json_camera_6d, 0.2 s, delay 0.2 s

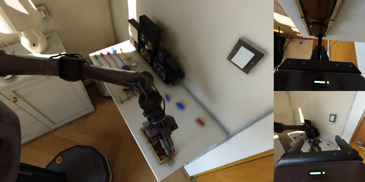R 46 213 243, 31 -72 62, 95 15 -29, 110. L 126 226 562, 38 92 14, 88 -40 26, 10. Base. Camera 662, -2 -57 -82
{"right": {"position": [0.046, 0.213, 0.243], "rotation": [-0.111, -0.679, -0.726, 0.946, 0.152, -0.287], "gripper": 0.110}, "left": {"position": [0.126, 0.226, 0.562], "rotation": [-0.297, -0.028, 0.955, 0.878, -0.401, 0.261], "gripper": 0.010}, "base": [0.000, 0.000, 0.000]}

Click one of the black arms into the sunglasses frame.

{"right": {"position": [0.046, 0.213, 0.243], "rotation": [-0.112, -0.679, -0.726, 0.945, 0.152, -0.288], "gripper": 0.110}, "left": {"position": [0.125, 0.233, 0.573], "rotation": [-0.297, -0.029, 0.954, 0.878, -0.401, 0.261], "gripper": 0.000}, "base": [0.000, 0.000, 0.000]}
